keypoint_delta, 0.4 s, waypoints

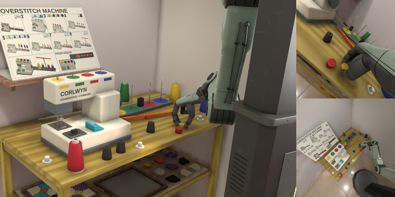R 193 591 1465, -4 100 3, -82 -5 58, 22, tips 20 35 148, 31 76 150, 7 77 150, -13 49 72. Base. Camera 615, 2 31 95, 100 -6 0

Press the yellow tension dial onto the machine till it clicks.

R499483498487499511510500494t503529490i498485495m500487495r500502496
